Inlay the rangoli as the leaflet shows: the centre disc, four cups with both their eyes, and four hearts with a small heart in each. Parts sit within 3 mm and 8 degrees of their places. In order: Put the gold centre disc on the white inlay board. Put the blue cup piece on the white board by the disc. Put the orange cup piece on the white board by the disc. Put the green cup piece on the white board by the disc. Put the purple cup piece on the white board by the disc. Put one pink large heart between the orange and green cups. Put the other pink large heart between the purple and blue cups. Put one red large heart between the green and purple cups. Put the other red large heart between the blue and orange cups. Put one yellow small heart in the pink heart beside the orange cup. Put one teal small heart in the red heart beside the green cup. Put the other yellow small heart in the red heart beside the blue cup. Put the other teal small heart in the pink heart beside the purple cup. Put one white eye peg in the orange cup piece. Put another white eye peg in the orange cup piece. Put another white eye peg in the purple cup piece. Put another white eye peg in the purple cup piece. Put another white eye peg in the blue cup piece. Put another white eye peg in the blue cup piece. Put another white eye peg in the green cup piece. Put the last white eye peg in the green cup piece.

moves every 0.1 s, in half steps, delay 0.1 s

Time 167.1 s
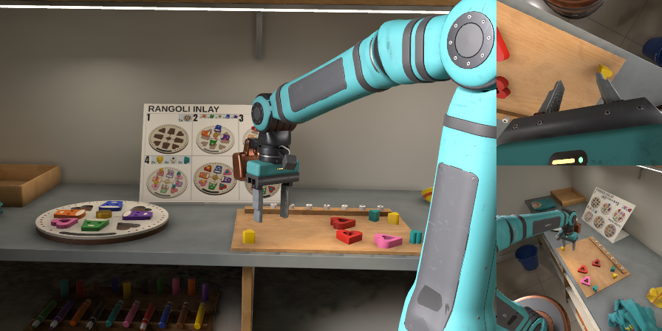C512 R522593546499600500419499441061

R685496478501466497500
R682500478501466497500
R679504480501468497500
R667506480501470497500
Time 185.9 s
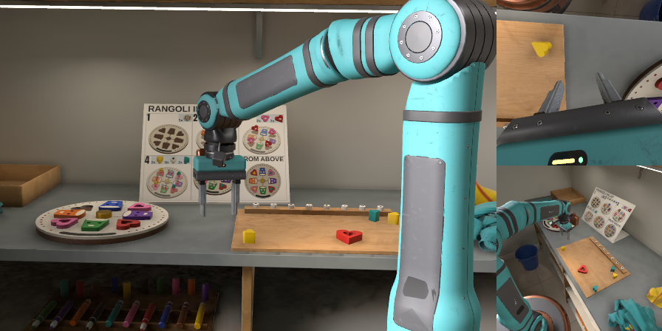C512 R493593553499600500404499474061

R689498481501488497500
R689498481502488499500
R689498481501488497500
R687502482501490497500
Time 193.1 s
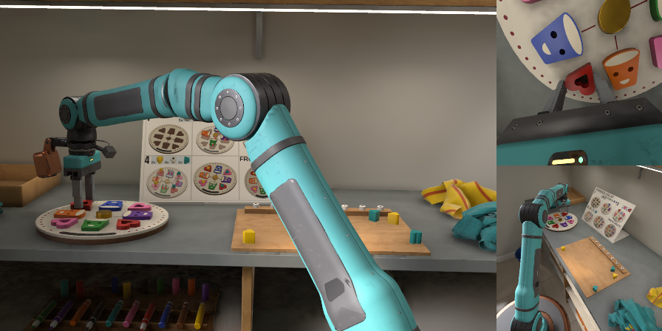C512 R398599595500600500481500402052

hold
hold
R501500497500500500510
R501500497500500500509
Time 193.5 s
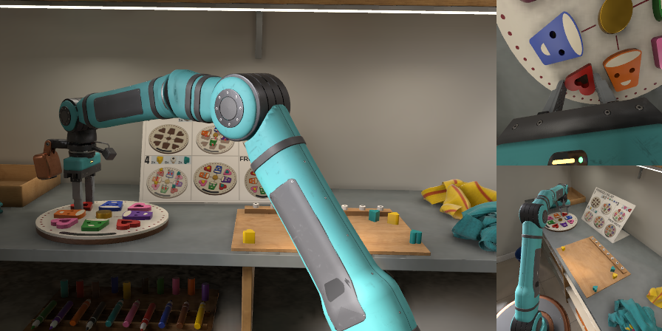C512 R398600595500600500481500402052

hold
hold
R501490497
R501480497
R505468497
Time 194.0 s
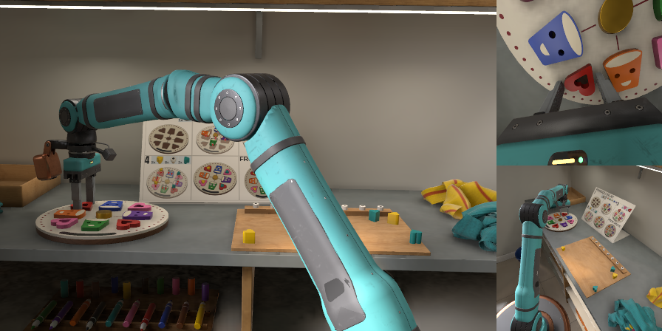C512 R398600595500600500481500402061

R514456496
R535456496500496500471
R566460493500492500500
R603474490500488500500
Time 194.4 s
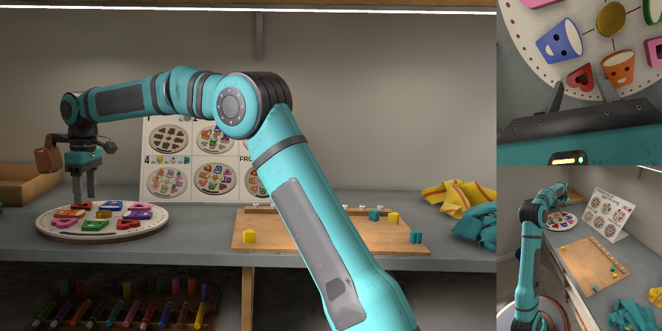C512 R401595595500600500482500402046

R639482487500484500500
R663490485500482500500
R675494482500480500500
R681496483500480500500
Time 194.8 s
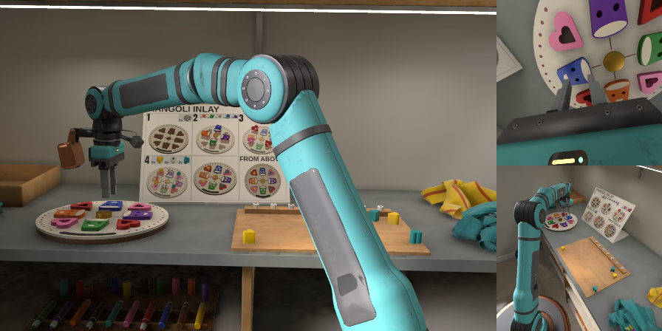C512 R421593594500600500490500400032

R683498482500478500500
R683498482502478499500
R684498481502478499500
R683496482501480497500
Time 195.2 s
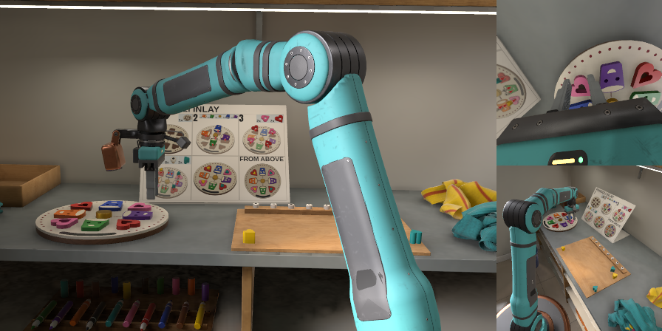C512 R446593592499600500501500400032

R683496482499480498500
R683496482499480498500
R683496482500480500500
R684496481502478499500
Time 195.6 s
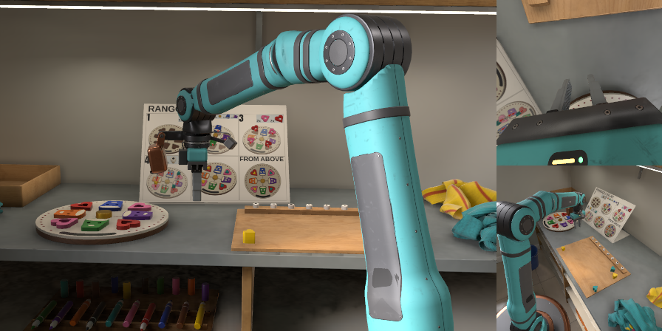C512 R478593589499600500513500401032

R683496482502478499500
R683496482501478497500
R684496484501480497500
R684496484499480498500
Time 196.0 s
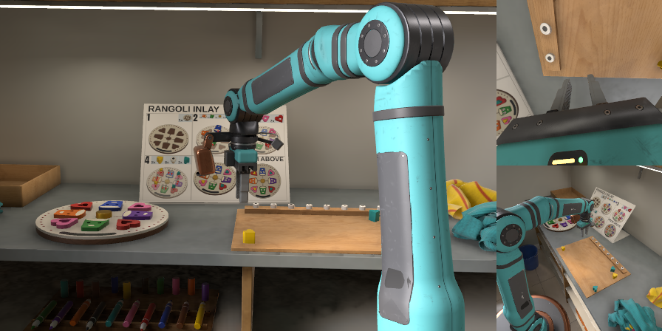C512 R502593587499600500523501403032

R684498484499480498500
R683498482499478498500
R684498484501478497500
R684496484501478497500
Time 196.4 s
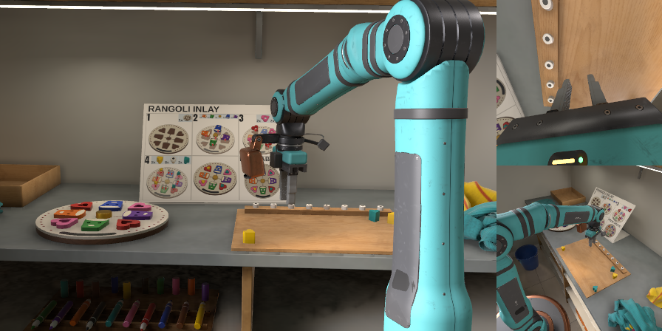C512 R530593585499600500534500406032

R685496483501480497500
R685496483501480497500
R685498483501480497500
R676500484501480497500
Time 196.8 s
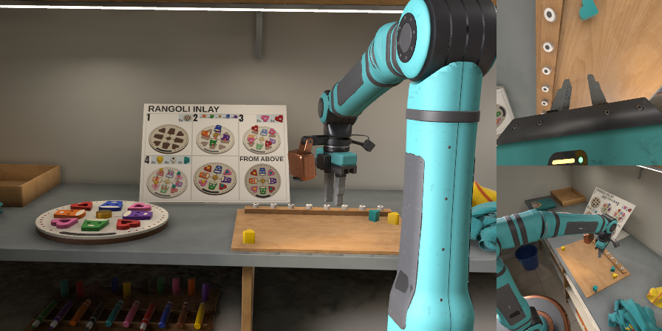C512 R562593582499600500546501411032

R664502486501482497500
R637504488501484497500
R603504493
R566502493499492498500
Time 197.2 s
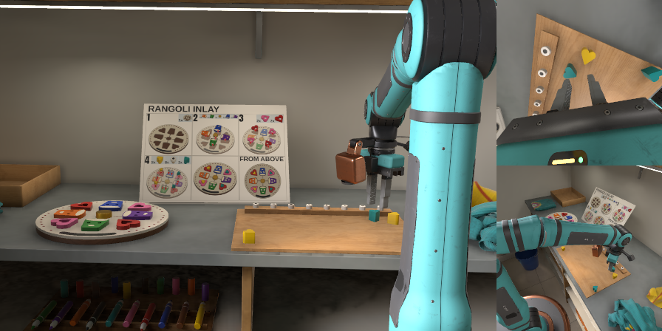C512 R584593580499600500554501416032

hold
R515498498499498498500
hold
hold
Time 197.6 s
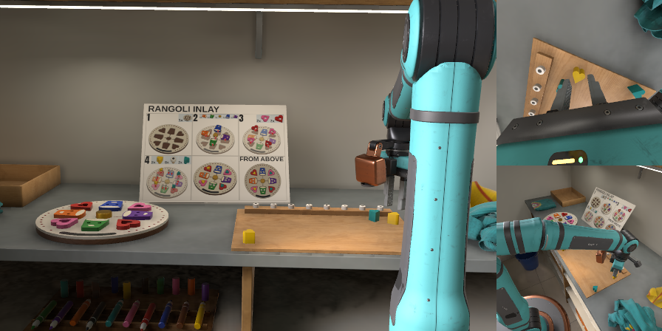C512 R593594579499600500557500418032

hold
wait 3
R500506500
R500516500
R499526498
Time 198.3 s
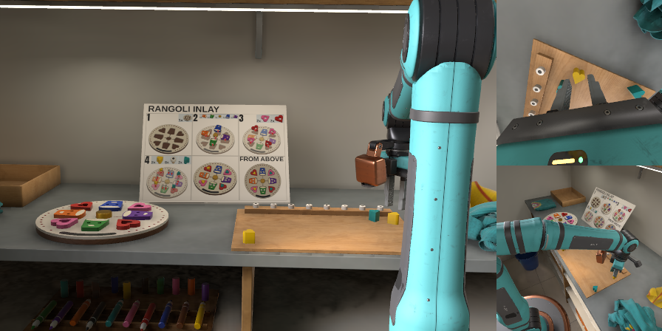C512 R593595579500600500557500418032

R499528498
R501524497
R501516497500498500497
R501508497
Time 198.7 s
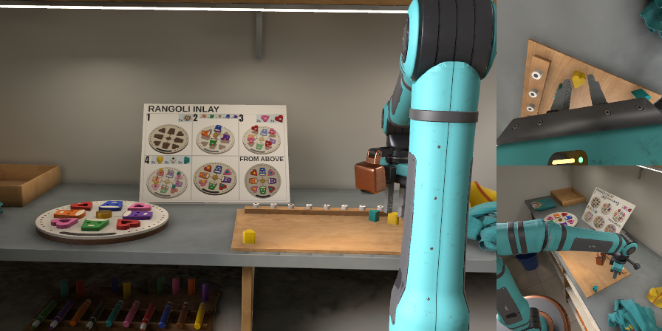C512 R593599579500600500557500418029

R499502498502500499497
R499500498
R499498498500500500497
R499498498500500500500
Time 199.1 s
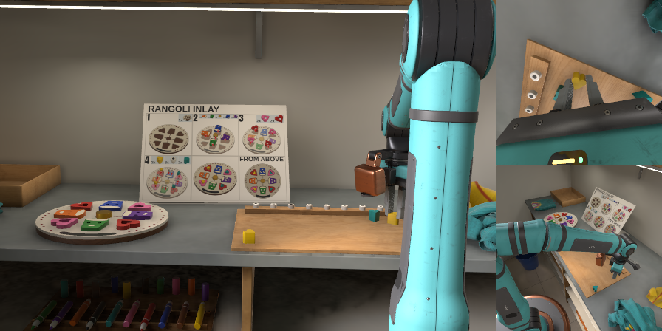C512 R593600579500600500557500418023

R499496498
R499486498
R496474498500502500500
R479456496500508500500
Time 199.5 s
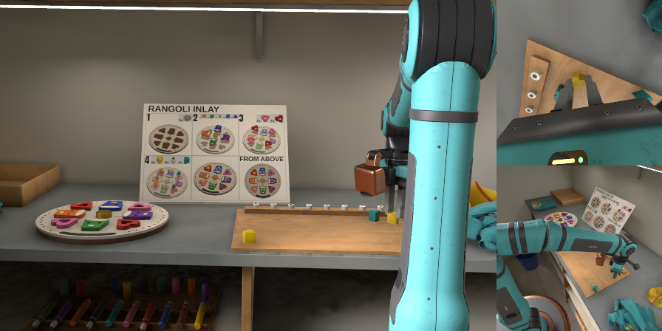C512 R593599579500600500557500418023

R454446493500516500500
R412446489500530500500
R377456485500542500500
R344470484500554500500
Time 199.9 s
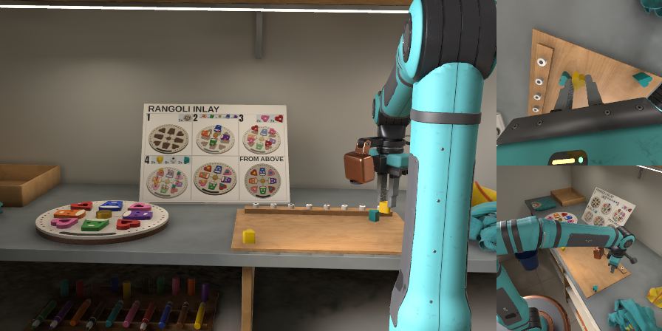C512 R582591578500600500546500411023

R325482480501560502500
R313492479501564502500
R310496478501566502500
R307498477499566503500
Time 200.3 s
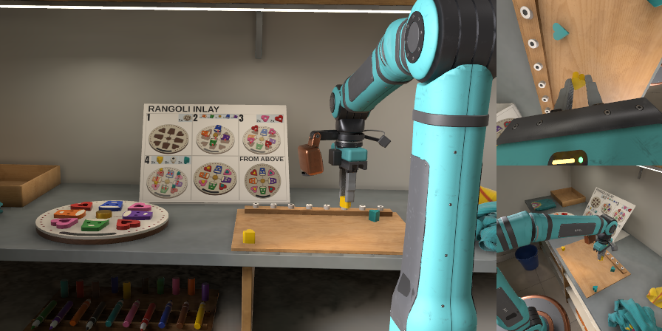C512 R558589576501600500519500402023

R307498477499566503500
R307500477499566503500
R307500477501566502500
R307500477501566502500
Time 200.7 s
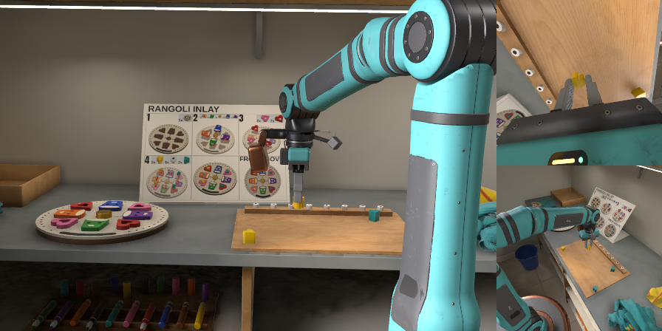C512 R525589573501600500479500402023

R307498477501566502500
R307498477499566503500
R307498477499566503500
R307498477499566503500
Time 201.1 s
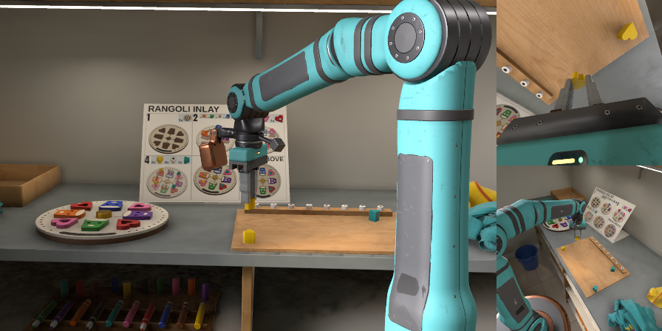C512 R496589569501600500446500416023

R307498477501566502500
R307498477501566502500
R307500477501566502500
R307500477501566502500
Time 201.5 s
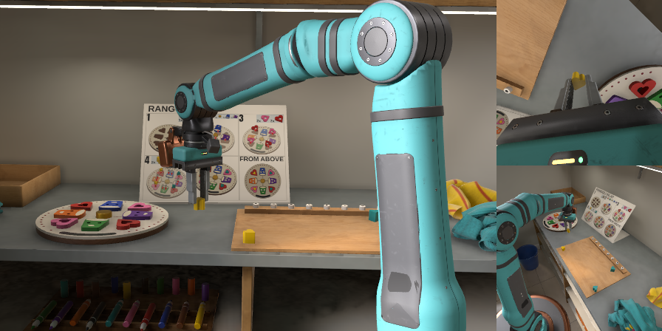C512 R470589567501600500423501436023

R307500477501568502500
R308498479501568502500
R308500479499568503500
R308502479499566503500
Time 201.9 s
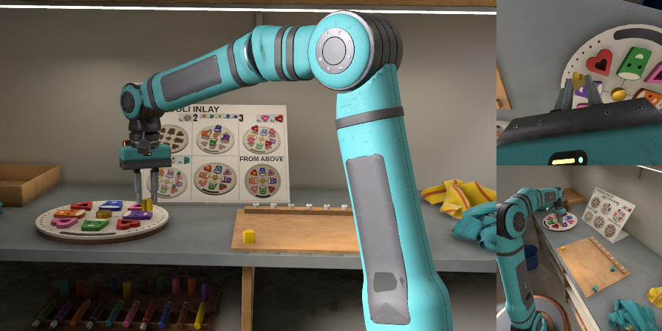C512 R440589564501600500405501467023

R310506478499564503500
R322510478501560502500
R342512480501554502500
R379510484501542502500
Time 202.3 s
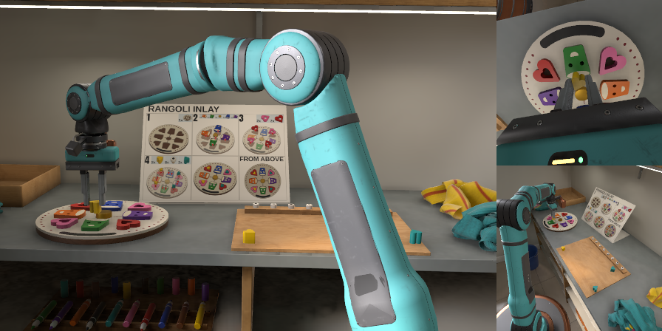C512 R408590560501600500400501505023

R414506488501530502500
R454502493
hold
hold
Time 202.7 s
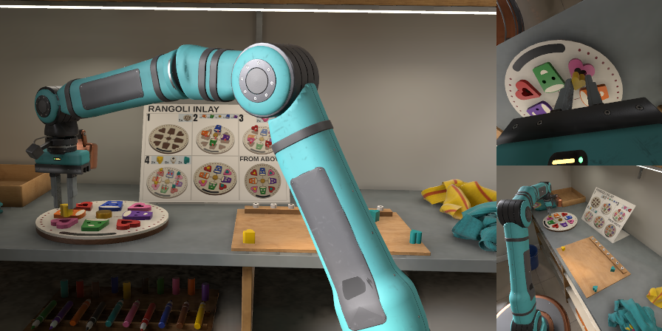C512 R397591559500600501402500518023

R499498498498502501500
hold
hold
hold
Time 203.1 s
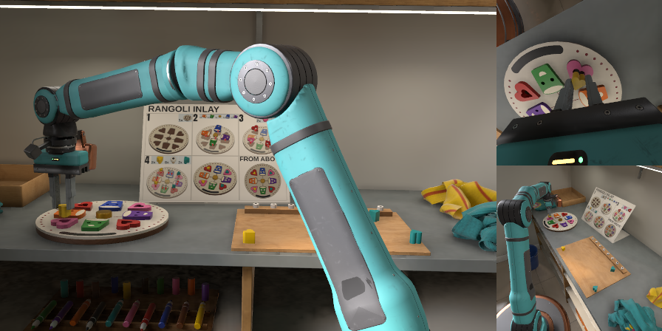C512 R397591559500600500402500519023

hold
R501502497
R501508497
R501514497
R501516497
